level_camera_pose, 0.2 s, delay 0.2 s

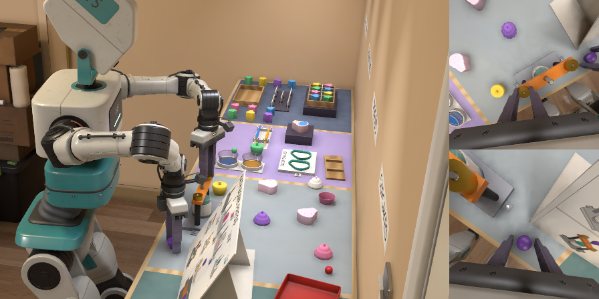R -114 1034 1588, 0 100 0, 34 0 -94, 56. L -24 931 1834, 0 100 0, -54 0 -84, 27. Base. Camera 1049, 1 42 91, 100 -4 0
R471759647500600500534500406056 L494733708500600500446500416027 B500500500

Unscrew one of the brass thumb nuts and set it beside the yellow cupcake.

R471752647 L494733708500600500497500400000
